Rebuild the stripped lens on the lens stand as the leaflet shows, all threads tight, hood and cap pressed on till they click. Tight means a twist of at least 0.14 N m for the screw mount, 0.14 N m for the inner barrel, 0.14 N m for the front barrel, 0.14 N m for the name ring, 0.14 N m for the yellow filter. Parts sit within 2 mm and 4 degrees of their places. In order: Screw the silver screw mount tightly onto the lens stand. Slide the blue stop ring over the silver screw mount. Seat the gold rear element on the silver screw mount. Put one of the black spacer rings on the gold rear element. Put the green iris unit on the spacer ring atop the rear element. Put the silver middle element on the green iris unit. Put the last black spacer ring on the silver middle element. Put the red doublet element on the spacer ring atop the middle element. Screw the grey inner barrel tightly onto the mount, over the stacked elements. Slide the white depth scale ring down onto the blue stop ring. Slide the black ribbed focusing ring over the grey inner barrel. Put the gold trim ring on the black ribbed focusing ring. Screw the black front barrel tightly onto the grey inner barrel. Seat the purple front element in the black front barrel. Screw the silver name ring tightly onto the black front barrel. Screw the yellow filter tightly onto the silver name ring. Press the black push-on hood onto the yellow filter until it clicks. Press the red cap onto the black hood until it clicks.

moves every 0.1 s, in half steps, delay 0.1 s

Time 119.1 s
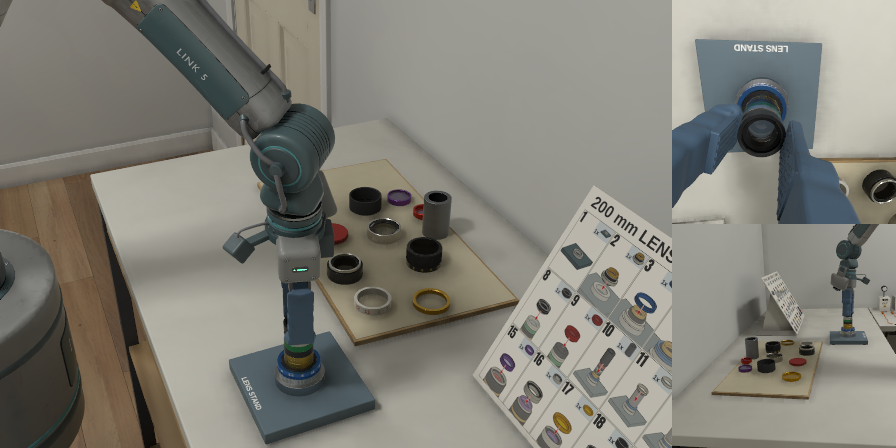C532 R487662454498599511485489598036e417535462

R498504501
R498498501
hold
hold
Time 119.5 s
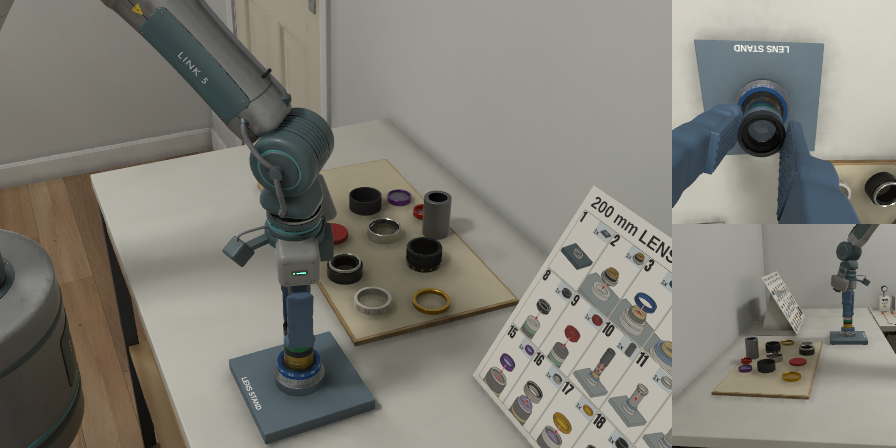C532 R487663454498599511486489598036e418536462

hold
hold
R497496503500500500510
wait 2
R497498503
hold
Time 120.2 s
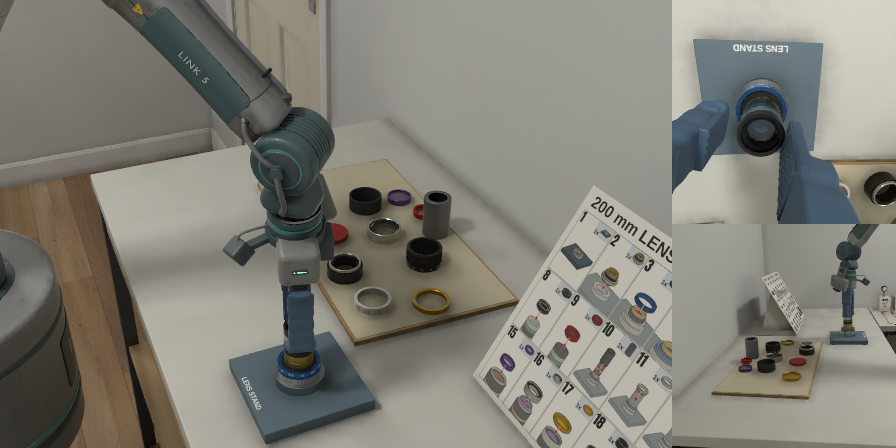C532 R487663454498599511486489598046e418536462

R497494503
R497482503
R497464503
R498444501
R498426501500498500500
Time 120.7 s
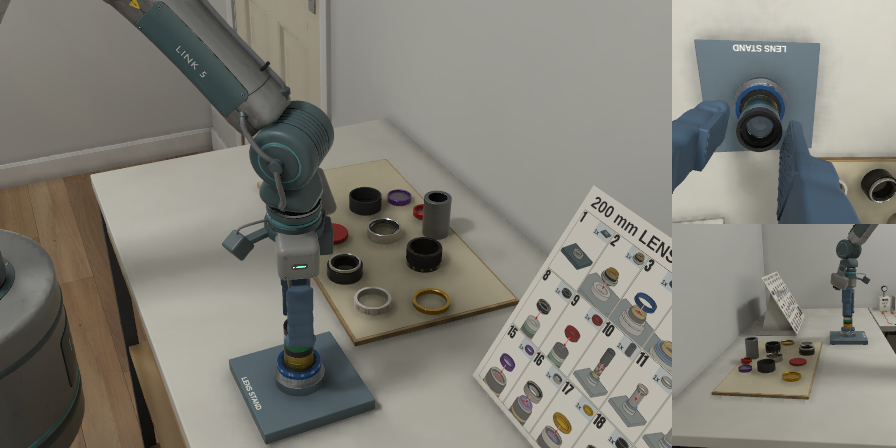C532 R486660454498599511486489598046e416534463

R502408509500494500500
R507396523500486500500
R520398551500476500500
R533410575500470500500
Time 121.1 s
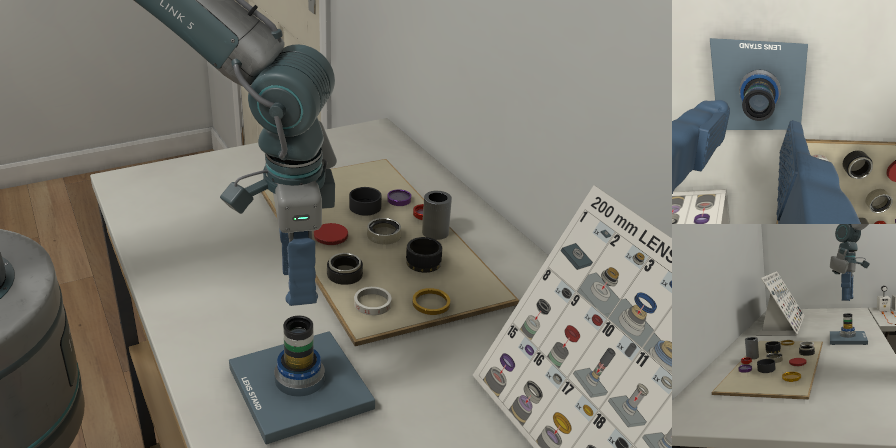C532 R487643456498599511481489598046e408530465

R542430595501464502500
R544448607501460502500
R548464614501456502500
R549472616500456500500
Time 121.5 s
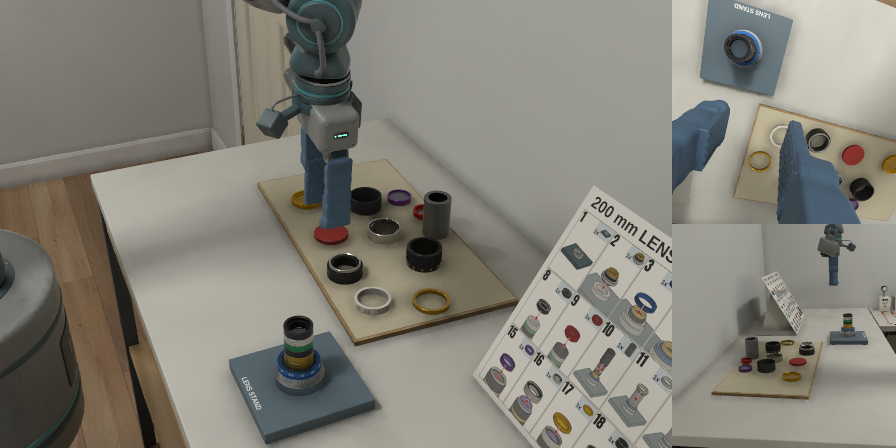C532 R495628473496599510459489591046e409530472

R551482617502456499500
R551490617503458500500
R551498617503458500500
R551502617503458500500
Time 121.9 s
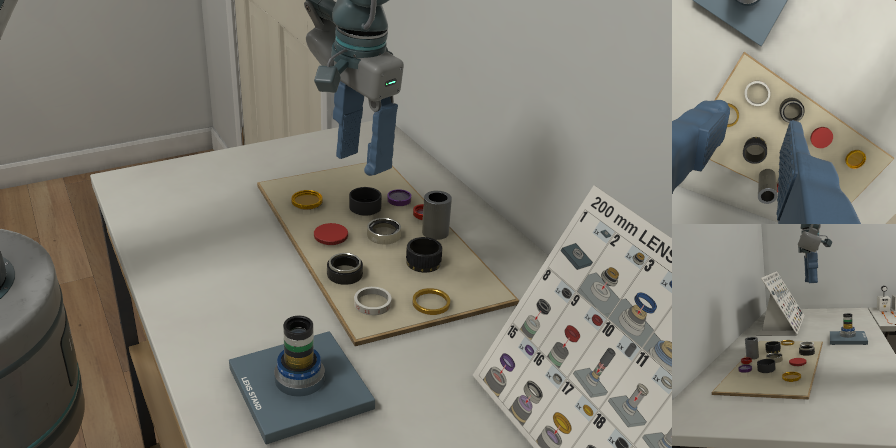C532 R505624497492599508434489574046e419535481

R551508617502458499500
R549516616502458499500
R549524616502456499500
R550530613502458499500
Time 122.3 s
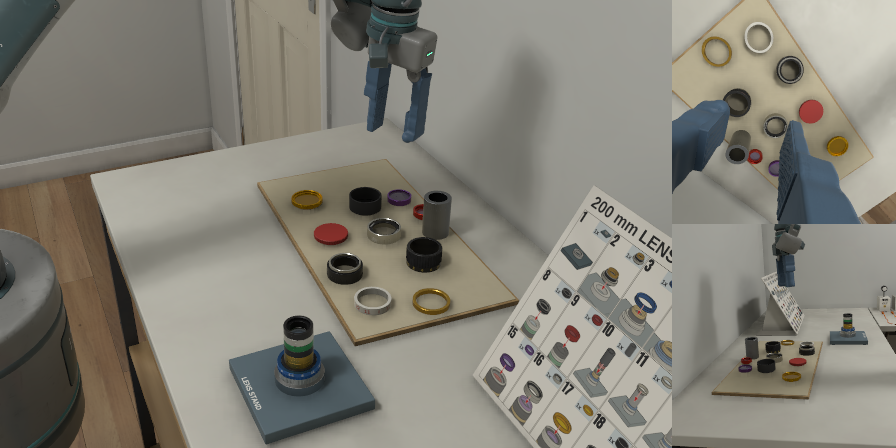C532 R516626520490599505415489551046e431547492

R550538610502462499500
R547548604502466499500
R538558591502474499500
R532564578502482499500
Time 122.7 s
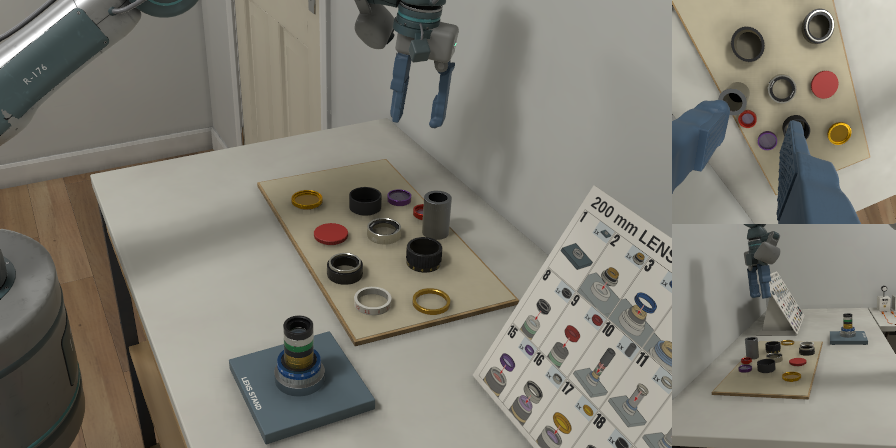C532 R526633543489599502404489526046e444567506

R524578559502490499500
R517602541
R508616519
R502618506
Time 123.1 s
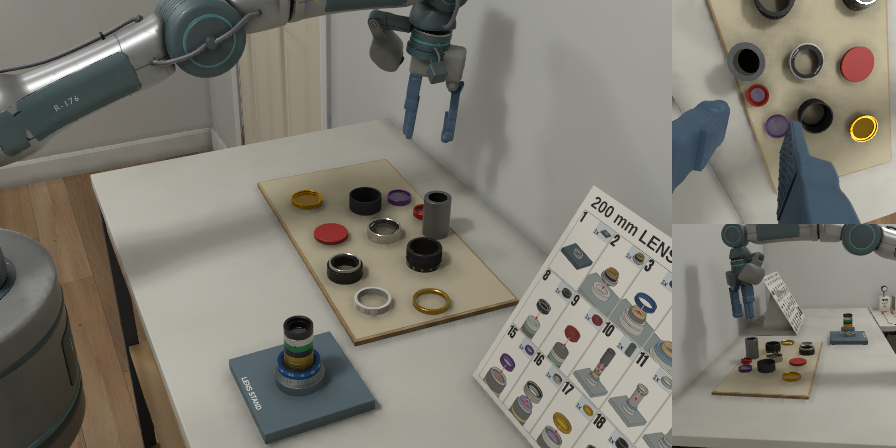C532 R531649556489599501402489517046e452589515

R497608500
R496594498502500499500
R496570498
R497552497
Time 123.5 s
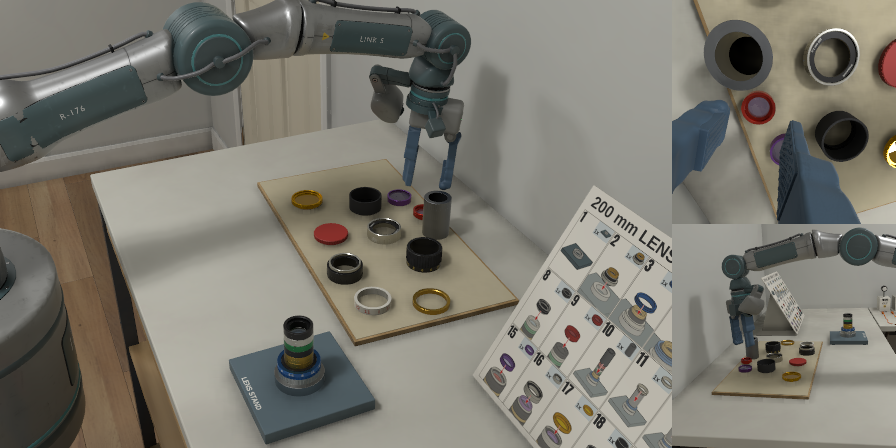C532 R532672557488599501402488517046e454595516

R497532497
hold
hold
R496496498
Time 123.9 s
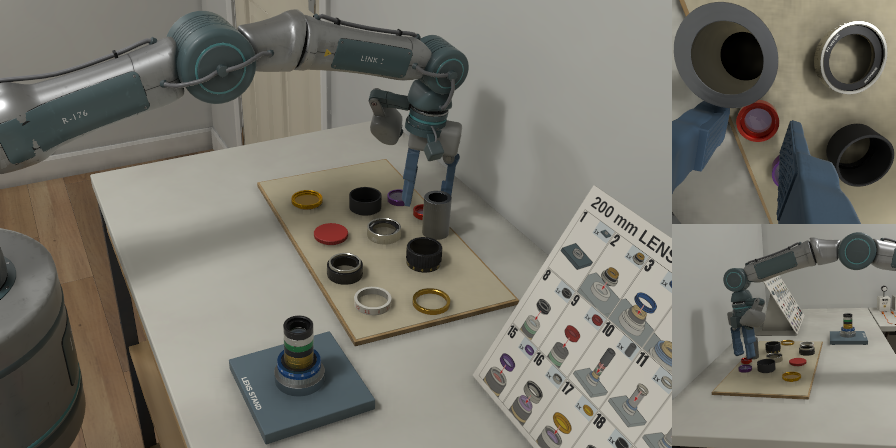C532 R532680557489599502402489517046e454597516

hold
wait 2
R495496497
hold
hold
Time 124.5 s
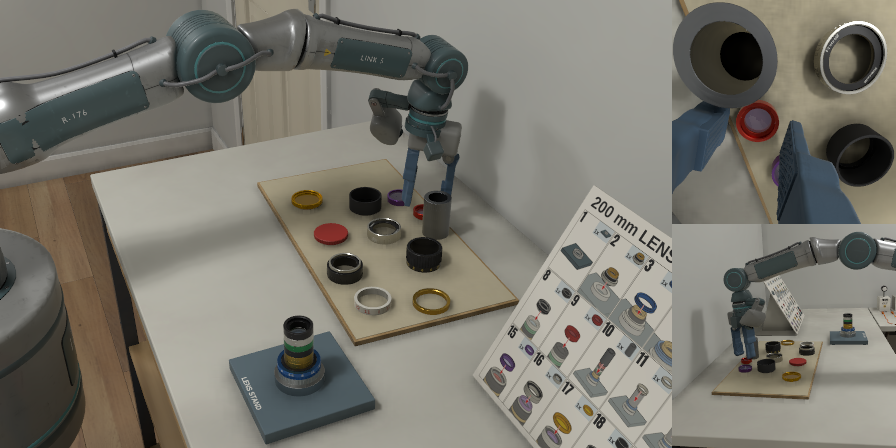C532 R532680557489599502402489517046e454597516

R497498497
hold
hold
hold
R499500498
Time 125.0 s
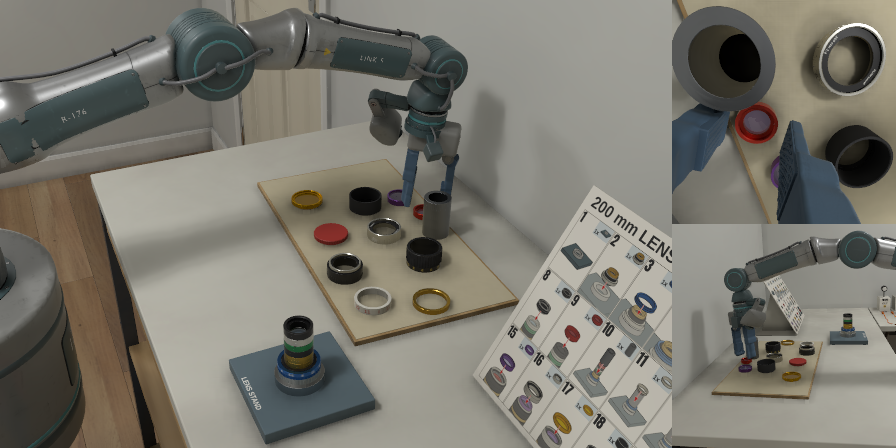C532 R532680557489599502402489517046e454596516

R499504498
R499508498
R496508498
R496508498
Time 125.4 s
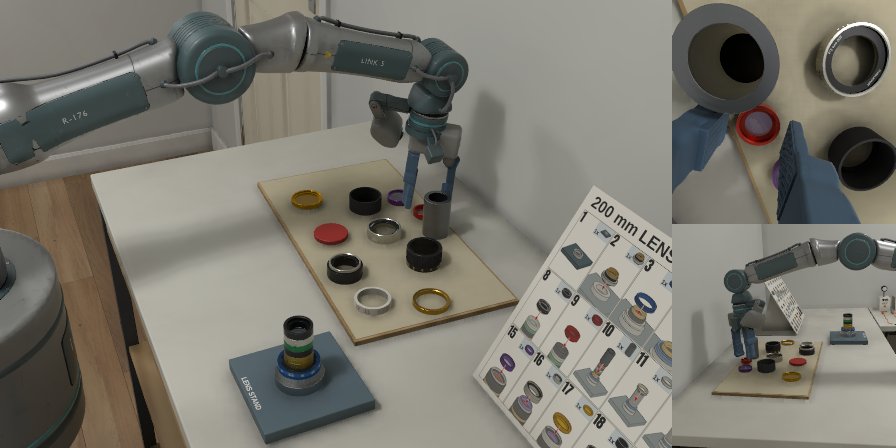C532 R532681557489599502402489517046e454597516

R496508498
R496508498
R496508498
R496506498
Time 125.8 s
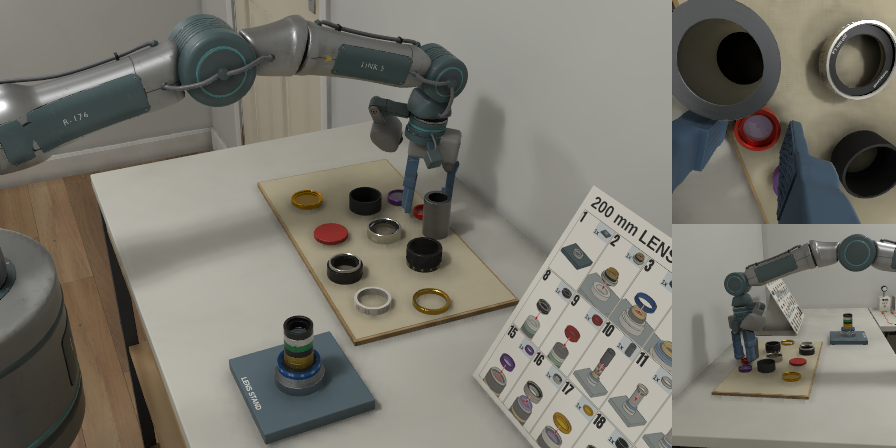C532 R532683557489599502402489517046e455598516

R496506498
hold
hold
hold
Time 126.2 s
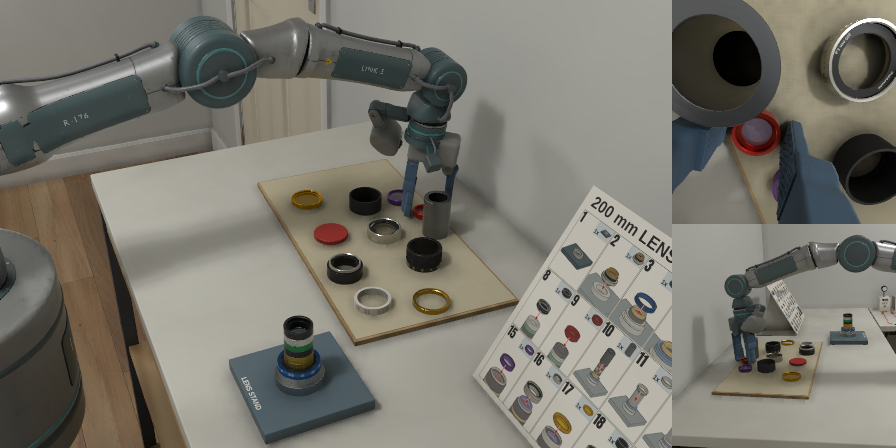C532 R532685557489599502402489517046e455599516

R497498497500500500478
hold
hold
hold
hold
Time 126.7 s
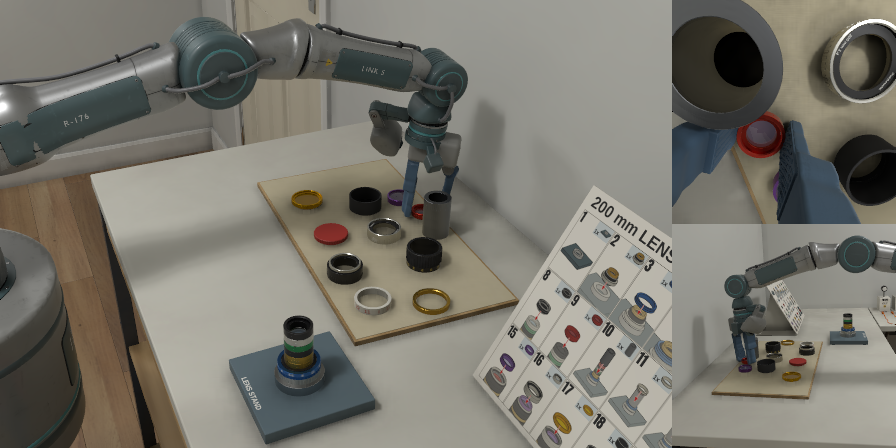C532 R532685557489599502402489517037e455599516

R497496500
hold
hold
hold
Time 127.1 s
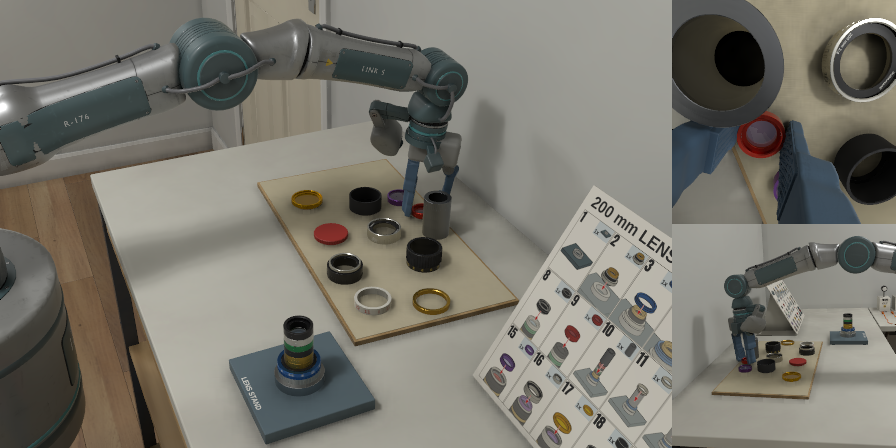C532 R532685557489599502402489517037e455600516

R496482498
R496464498
R496440498
R496426498
R496406495
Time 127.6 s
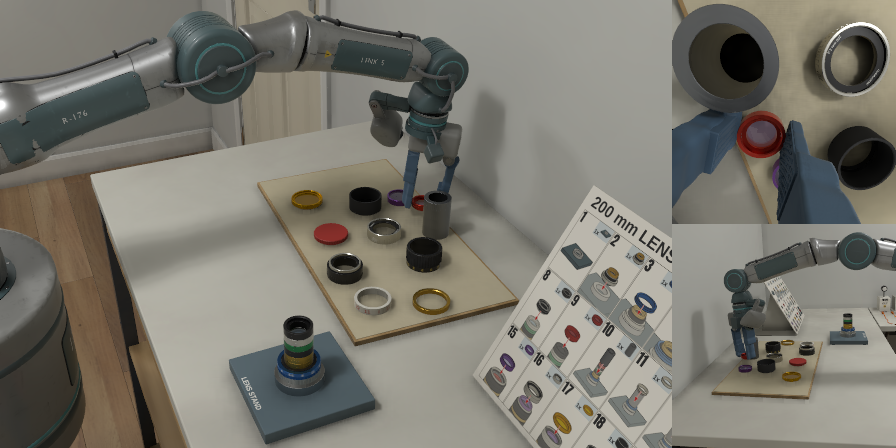C532 R532679557489599502402489517037e454596516

R494392490
R483388467
R469398442
R455418414
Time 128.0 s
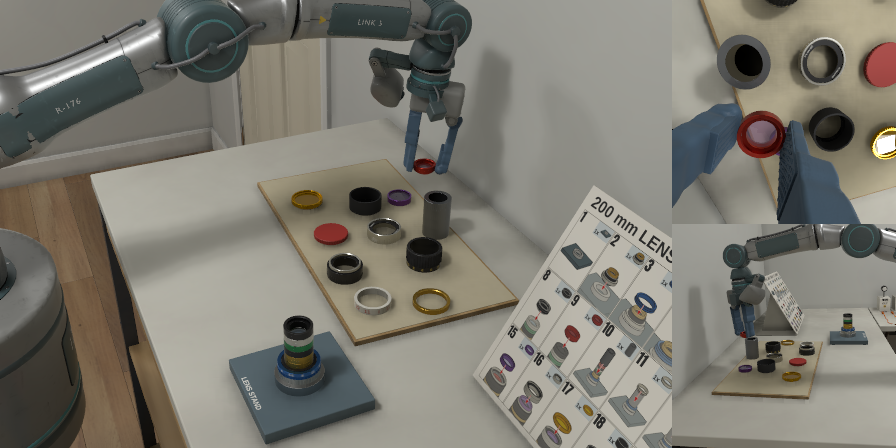C532 R531659555489599502402489517037e452586514

R448438400
R446458391
R446468388
R444480385
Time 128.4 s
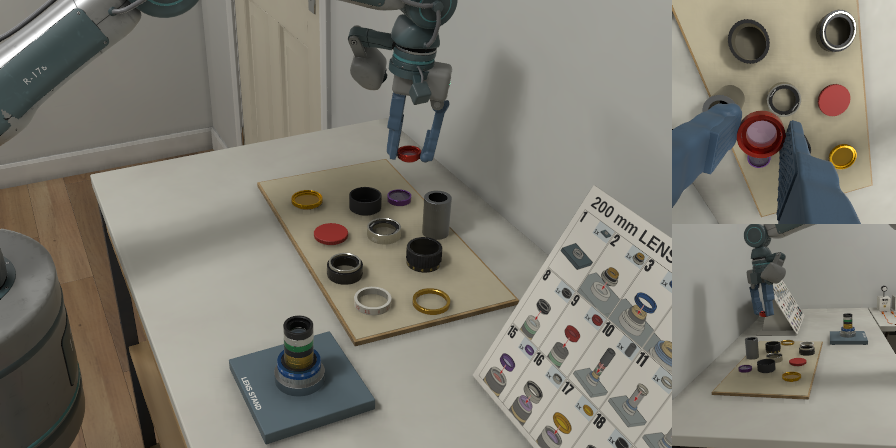C532 R522646536489599502402489517037e442561502

R442486384
R442492384
R444494385
R444500385
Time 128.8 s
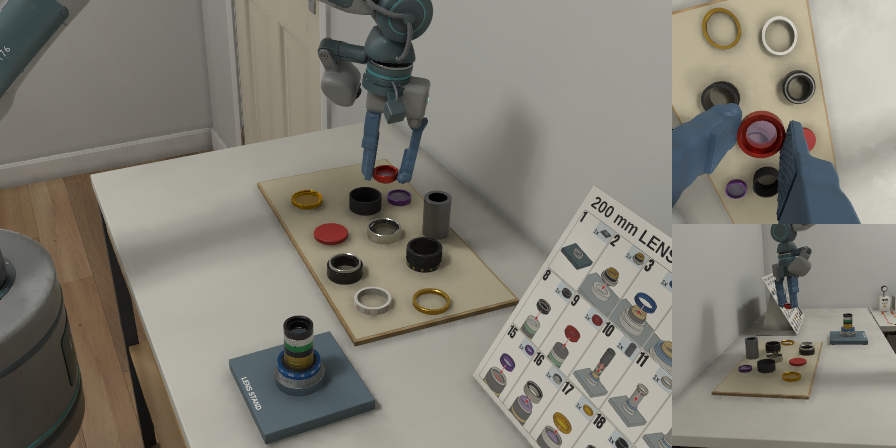C532 R511643512489599502402489517037e431546490

R444504385
R444508385
R443510388
R443514388500500500500
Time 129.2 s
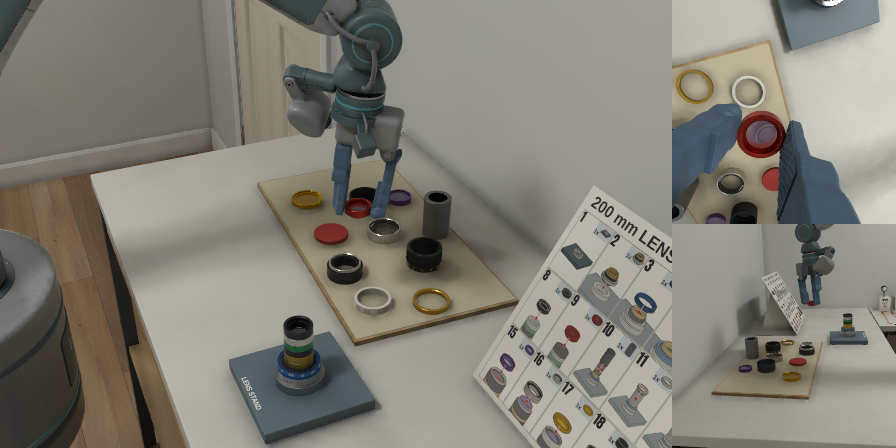C532 R501645489489599502402489517037e423538480

R443518388
R446522391
R448524400
R457524416
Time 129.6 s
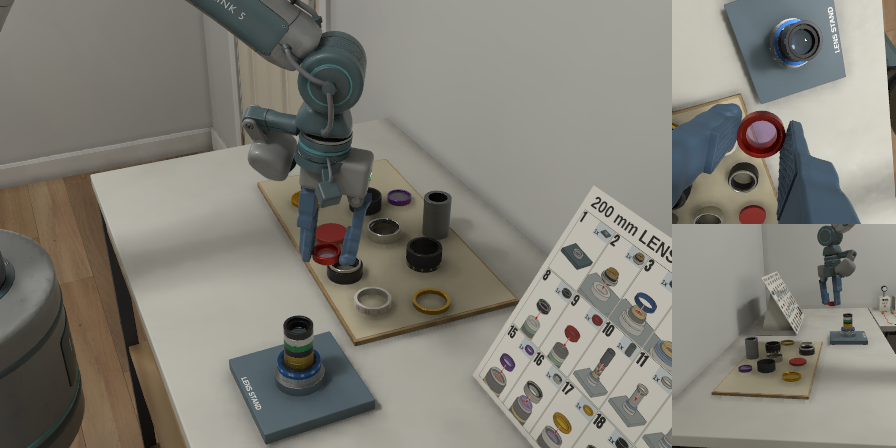C532 R490649466489599503402489517037e417534470

R464524431
R475524453
R482524470
R491514487
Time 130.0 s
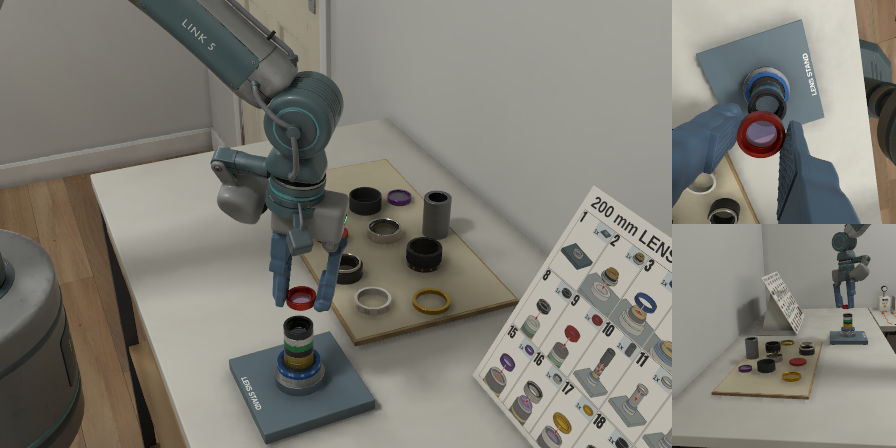C532 R483654451489599503402489517037e415534464

hold
hold
hold
hold
R498498501
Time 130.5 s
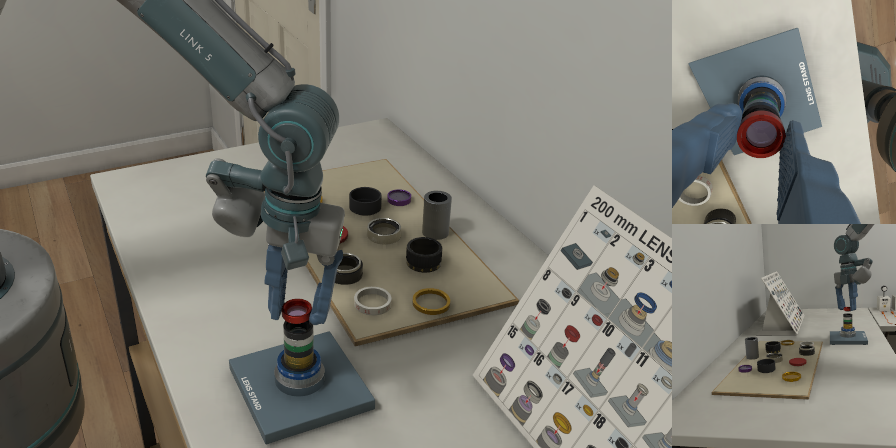C532 R482656449489599502402489517037e416534463

R500498503
hold
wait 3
R497502500
R497506500
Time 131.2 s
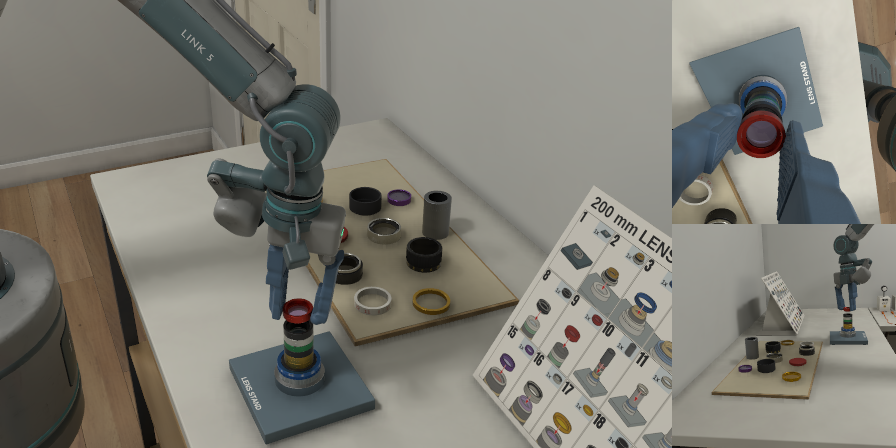C532 R483656450489599502402489517037e416534463

R497508500
R497508500
R496508501
R496508501
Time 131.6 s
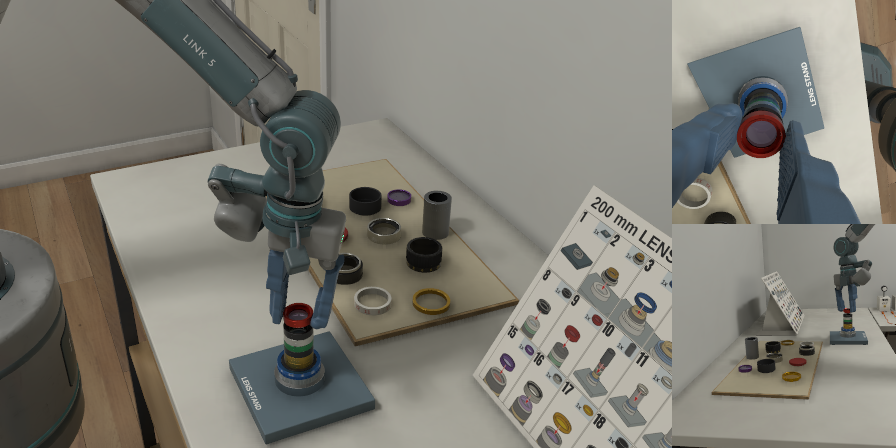C532 R483658449489599502402489517037e417535463

R497508503
R498508501
hold
hold
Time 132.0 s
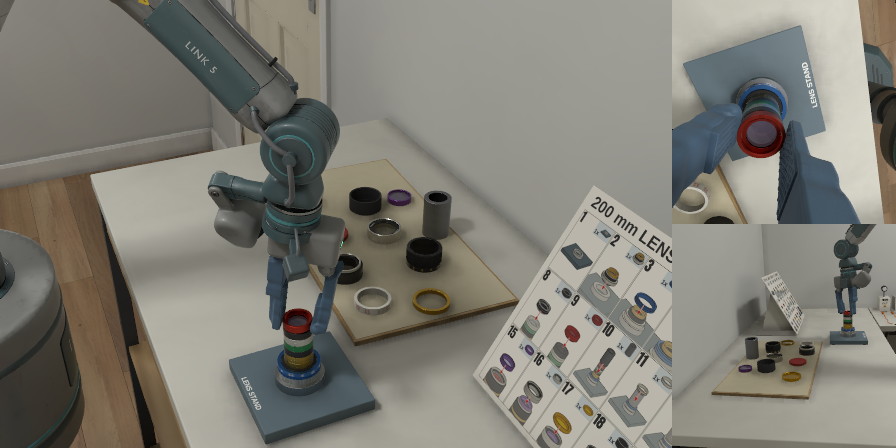C532 R482661450489599502402489517037e418536463

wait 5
R496498501500500500510
hold
R494496502
R497494503
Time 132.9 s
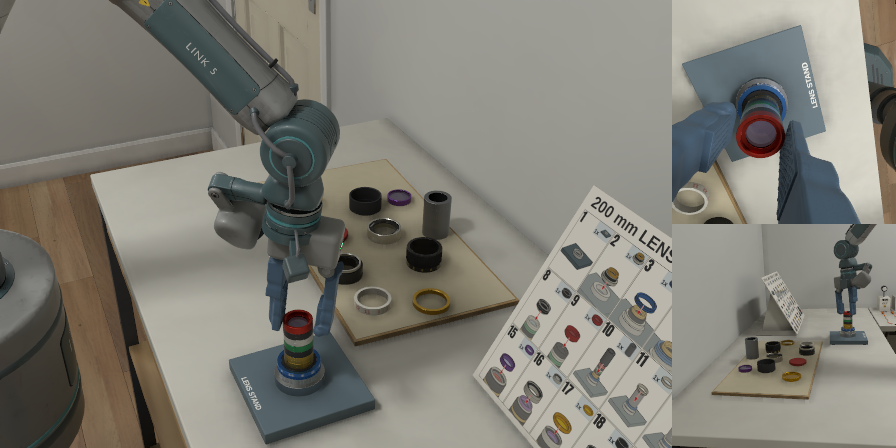C532 R482661450489599502402488517047e418536463

R497480503
R500468506499500498509
R511460525
R525464550500500497500
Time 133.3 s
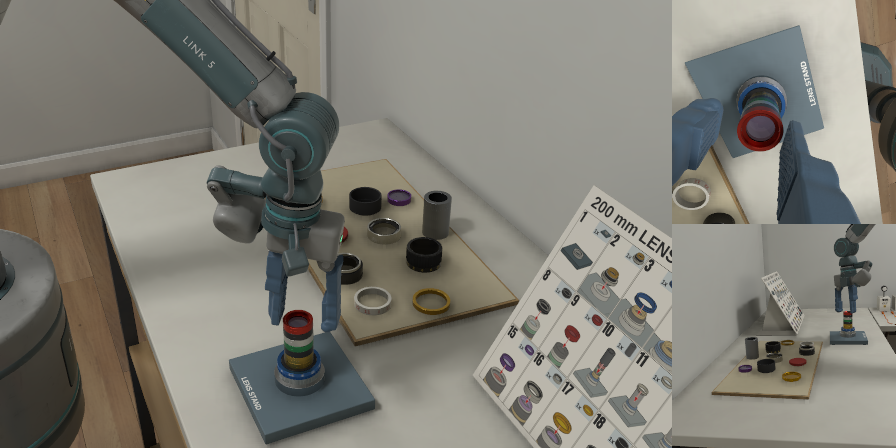C532 R482658450489599502402489517056e416534464

R542472577500500497500
R552480595500500497500
R560490607499500496500
R562496613
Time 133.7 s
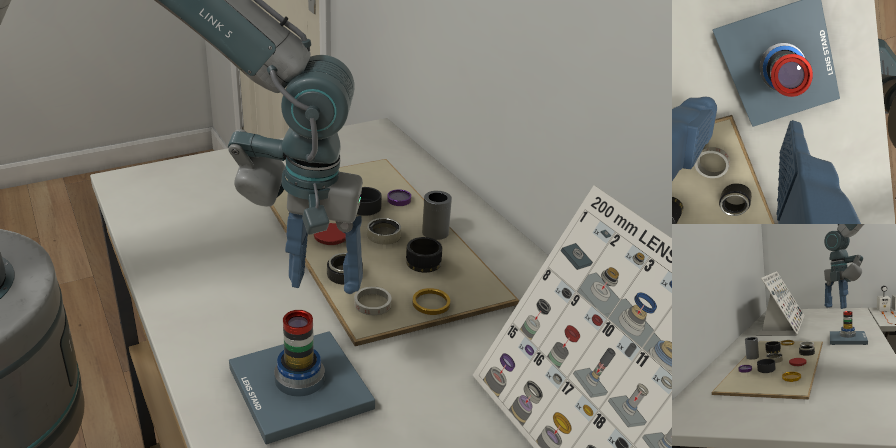C532 R490652464491600502402491517056e417535470

R564500614
R565502616502498496500
R565506616500498494500
R565508616500500494500
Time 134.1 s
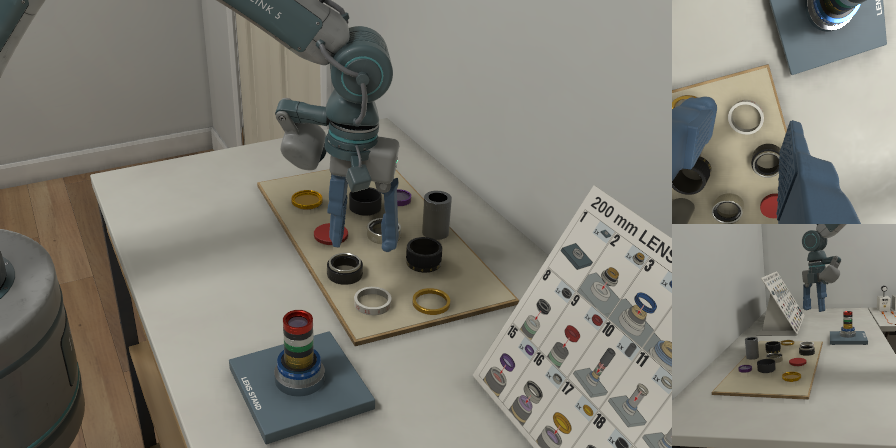C532 R503652486492600501402492517056e426540479

R564512614500500494500
R564514614
R564516614500500494500
R565518613
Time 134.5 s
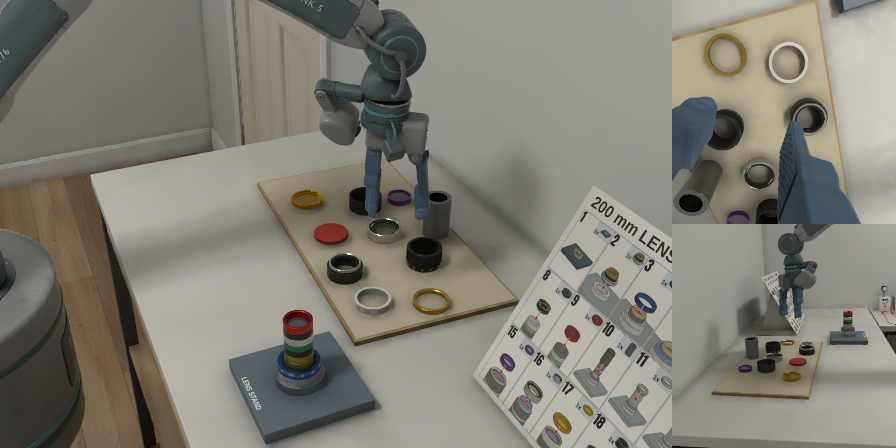C532 R516655510495600500401495517056e435550490

R561522608500500494500
R558524601
R550526586500500494500
R541526570
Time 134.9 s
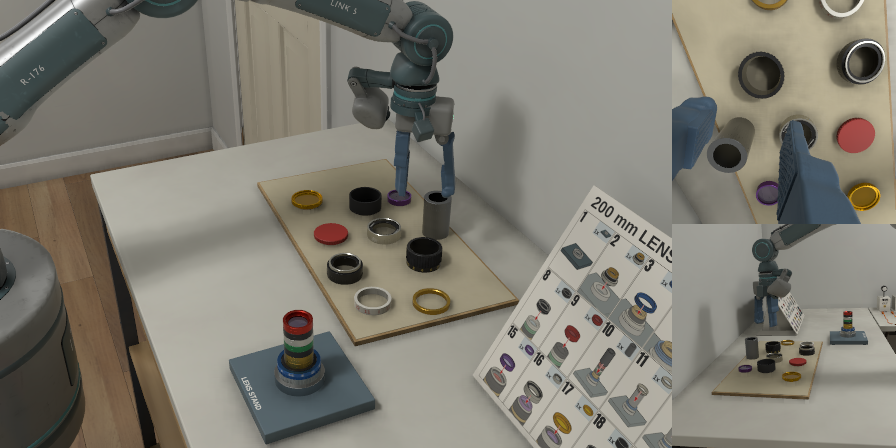C532 R528659532497600500401497517056e444564502

R528528547502500496500
R516524528
R506516513
R501504504
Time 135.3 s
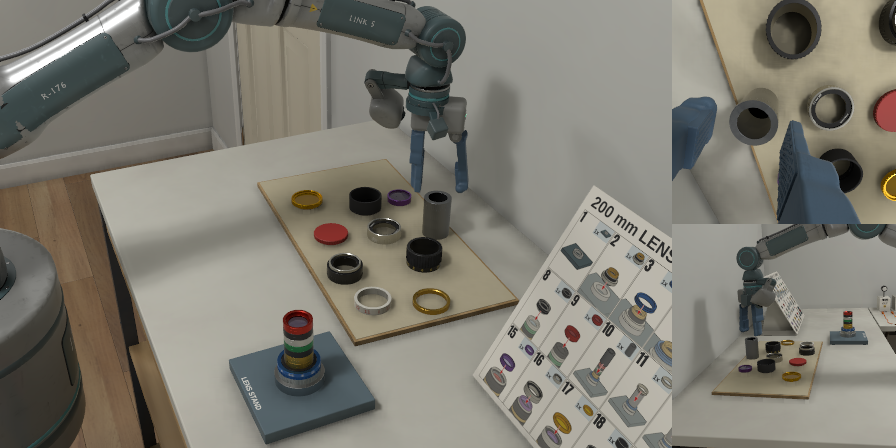C532 R535665543499600500401499517056e449577508

hold
hold
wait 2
R497498497
hold
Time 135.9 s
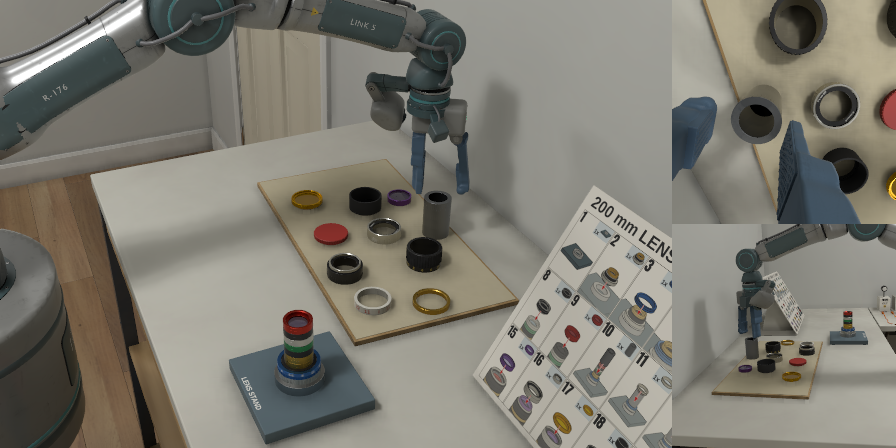C532 R535666544499600500401499517056e450577508

hold
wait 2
R499502498
R499506498
R499510498
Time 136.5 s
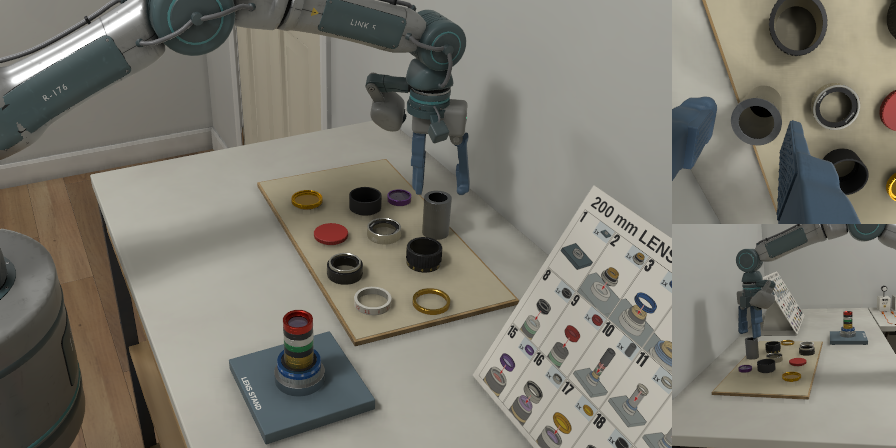C532 R535666543499600500401499517056e450577508

R496508498500500497500
R496510498
R497508500
R497510500
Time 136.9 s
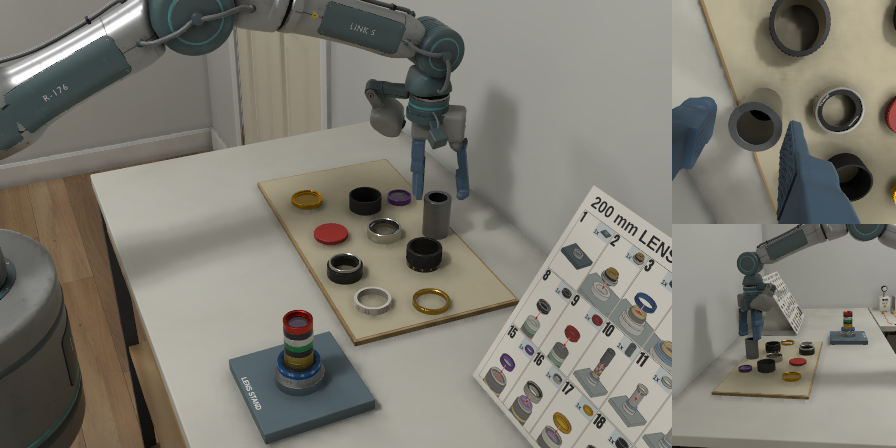C532 R535668543501600500401500517056e450577508

R497510500
R497510500
R499510498
R499508498
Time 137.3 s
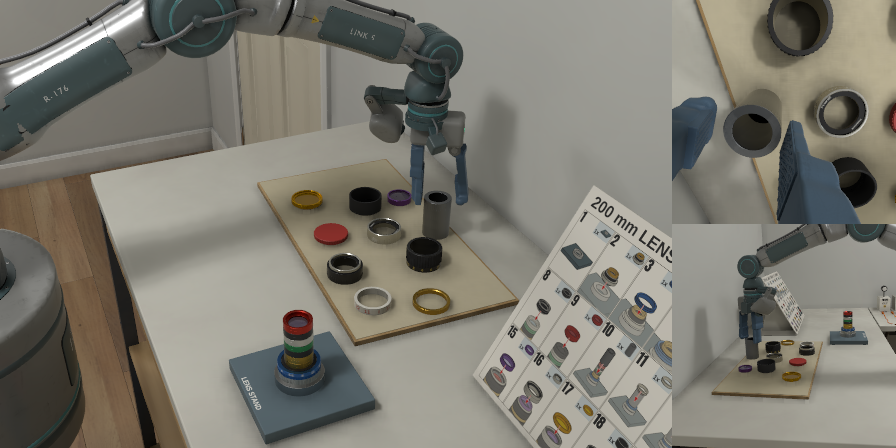C532 R535671543500600500401500517056e450578509

R497508500
R497510500
R497510500
hold
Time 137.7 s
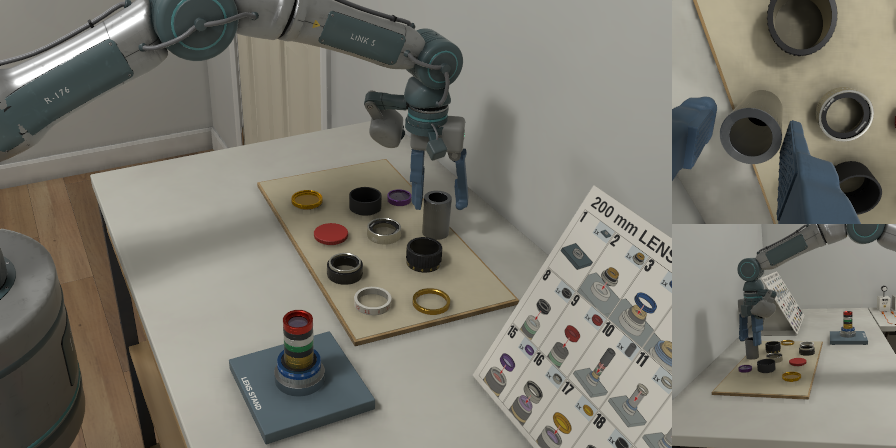C532 R535673543500600500401500517056e451579509

hold
R497498500500500500476
hold
hold
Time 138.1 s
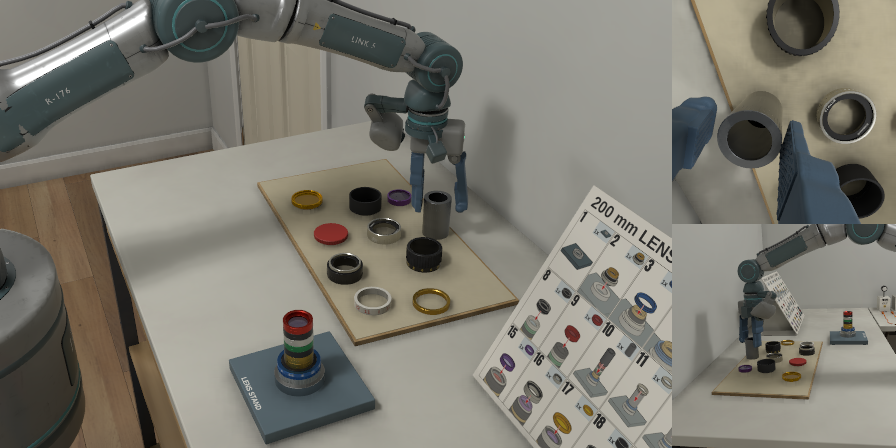C532 R535674543500600500401500517056e451580509

hold
hold
hold
R496496498
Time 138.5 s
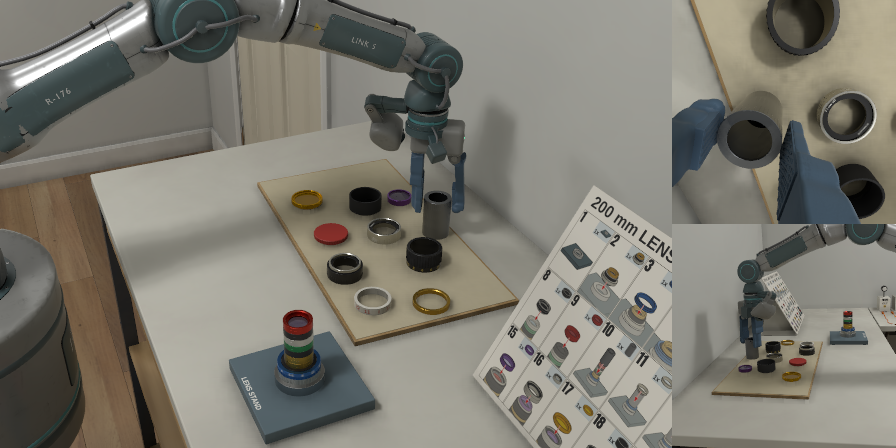C532 R535674543501600500401501517045e451580509

hold
hold
hold
R499482498500494500500
R495466494500488500500
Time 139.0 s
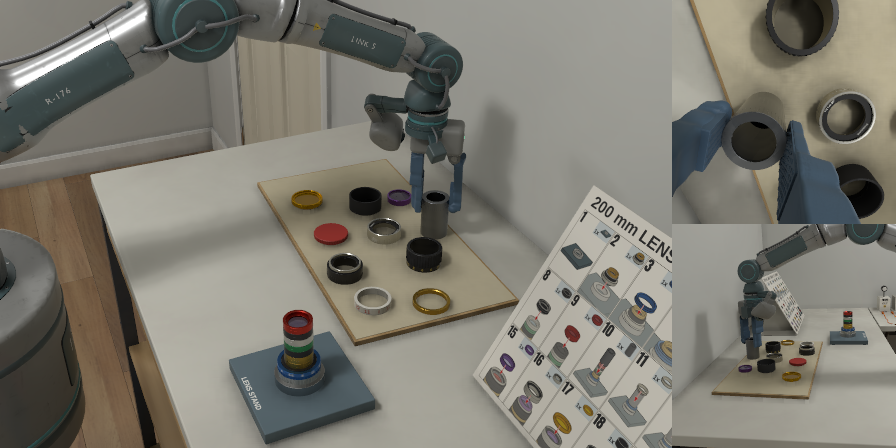C532 R535674543500600500401500517044e451580509

R487450479500482500500
R477444461500478500500
R466440439500472500500
R455440420500470500500
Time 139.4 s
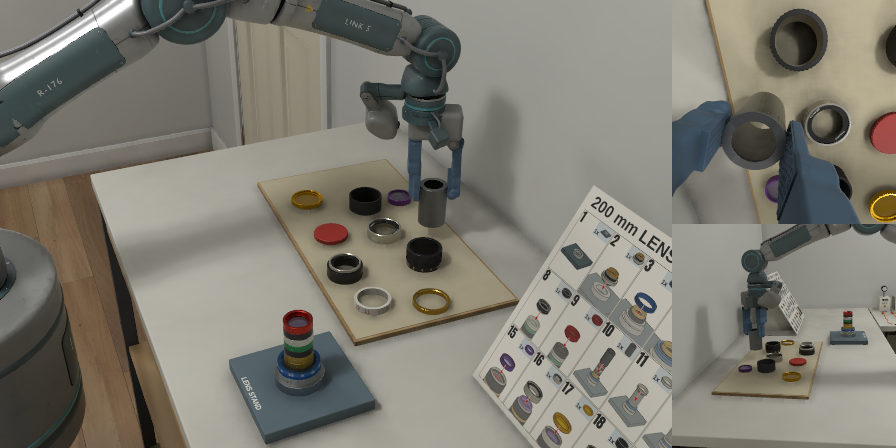C532 R533665538500600501400500503044e448573506

R448444405500468500500
R444450398498468501500
R443456394498468501500
R443460394498468501500
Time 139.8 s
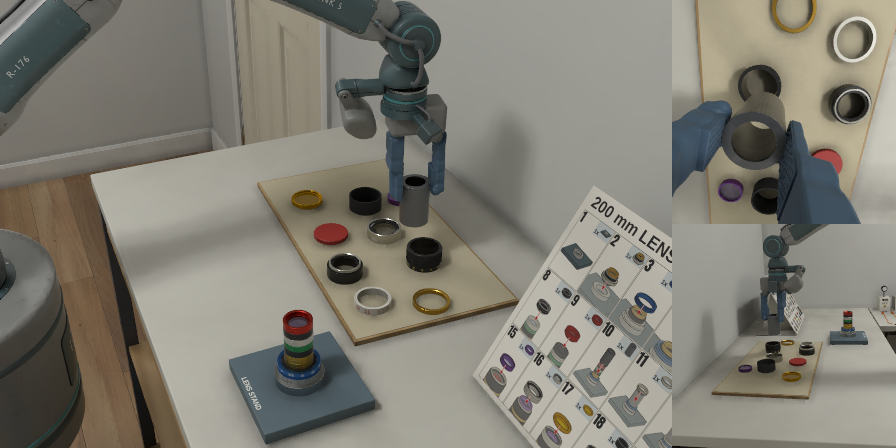C532 R523655519501600501402501481044e439555496

R442462392498468501500
R442464392498468501500
R440468390498466501500
R440470390498466501500
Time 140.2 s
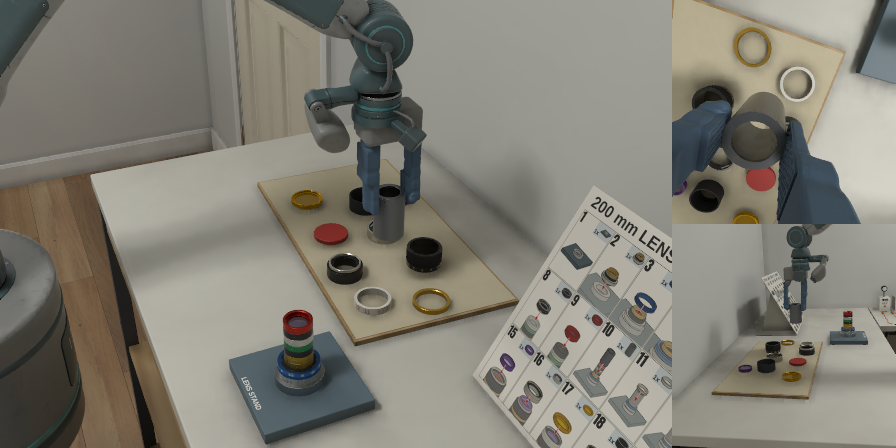C532 R512648497500600501409501459044e428543485

R440472390498468501500
R440474390498468501500
R440478390498468501500
R440480390498468501500
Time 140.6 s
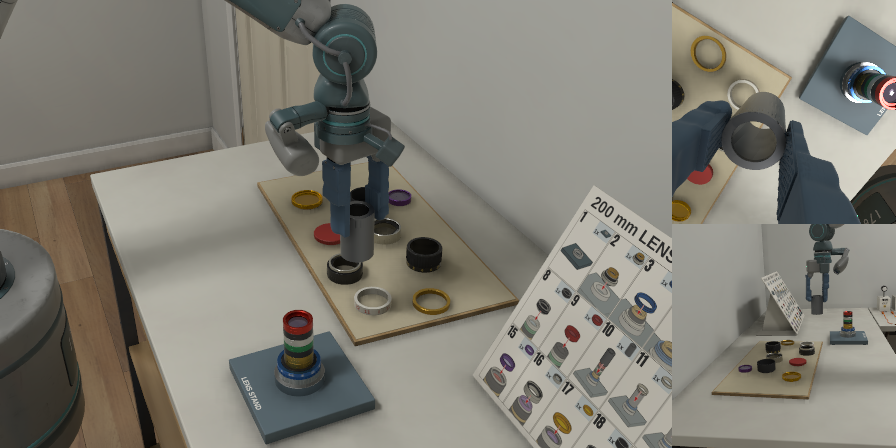C532 R500643475500600501421501439044e418534475

R443484394497468500500
R445488399497468500500
R451496413498470501500
R460502426500474500500
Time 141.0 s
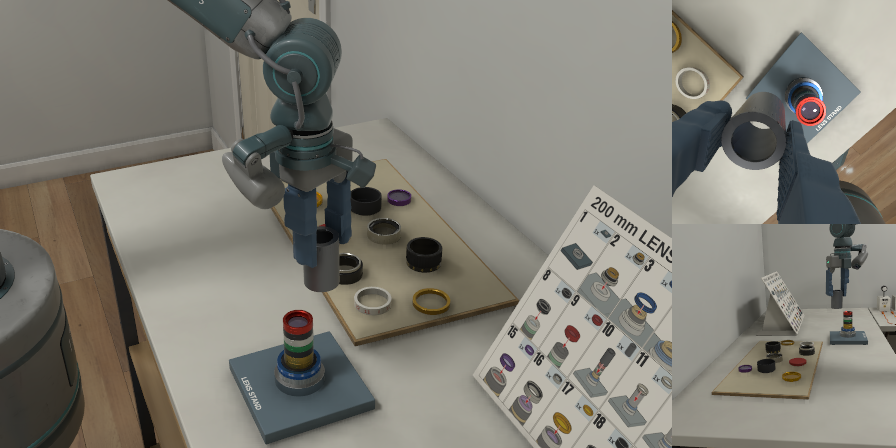C532 R489641454500600501436501423044e408530468

R473508447500480500500
R480512467497486500500
R490510485497492500500
hold
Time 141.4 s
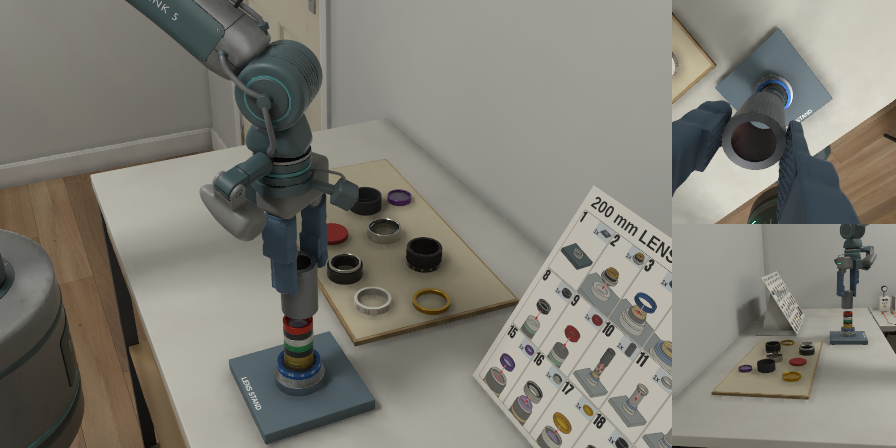C532 R485643444500600500447500415044e406529464

hold
R496496501500500500500
hold
R496498501
R496504501
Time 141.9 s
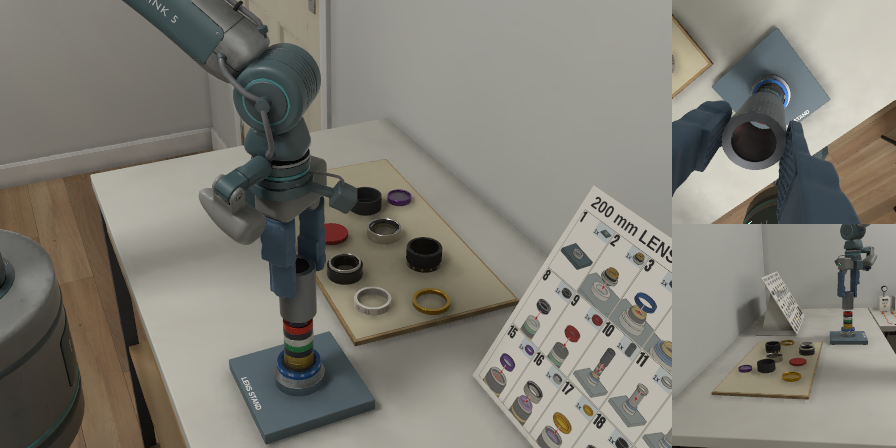C532 R484644444500600500448500415044e406529464

R496508501
R496508501
R498508501
R498508501
